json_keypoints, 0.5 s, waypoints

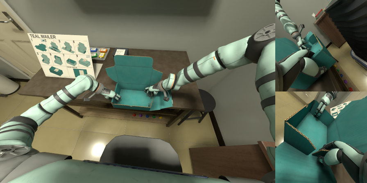R 451 -53 17, -4 -7 -100, 40 91 -8, 15, tips 15 46 100, 22 53 104, 4 95 103. L 386 195 28, 0 -8 -100, -5 99 -8, 12, tips 15 -37 102, 18 -60 105, 4 -62 104. Base. Head 6 50. Camera 127 10 559, 54 6 -84, 10 -99 -1
{"right": {"points": [455.2, -44.8, 137.1, 443.9, -69.0, 18.8, 457.9, -36.7, 16.1], "thumb": [14.6, 45.9, 99.9], "index": [21.5, 52.9, 103.5], "middle": [3.9, 94.8, 103.5]}, "left": {"points": [385.4, 205.2, 147.2, 384.9, 210.9, 26.3, 386.6, 179.3, 29.0], "thumb": [14.7, -36.6, 102.0], "index": [17.6, -60.0, 104.5], "middle": [3.7, -61.9, 103.6]}, "base": [0.0, 0.0, 0.000], "head": [0.102, 0.875]}

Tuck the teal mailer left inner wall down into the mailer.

{"right": {"points": [457.9, -43.2, 126.1, 446.3, -65.0, 8.3, 454.3, -46.4, 5.8], "thumb": [23.4, 66.3, 84.9], "index": [17.5, 35.5, 95.9], "middle": [4.3, 88.8, 106.3]}, "left": {"points": [387.5, 203.9, 147.9, 387.2, 203.4, 27.5, 388.3, 183.5, 29.3], "thumb": [15.4, -68.1, 84.8], "index": [17.2, -40.7, 98.3], "middle": [3.7, -52.9, 101.5]}, "base": [0.0, 0.1, 0.000]}
